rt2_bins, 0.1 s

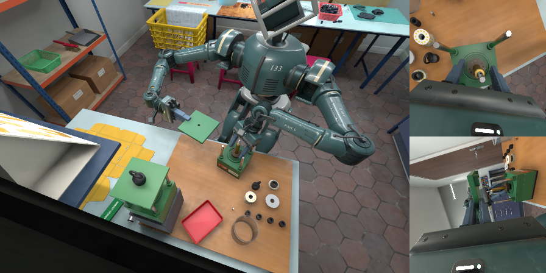R 478 -121 248, -4 100 -1, 0 -1 -100, 9. L 413 90 140, 38 -13 -92, -33 -94 -1, 58. Base. Camera 823 243 816, -46 -37 -81, -61 79 -1

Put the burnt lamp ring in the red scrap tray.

0 128 128 128 128 128 128 255 128 128 125 128 128 128 177 128 128 128
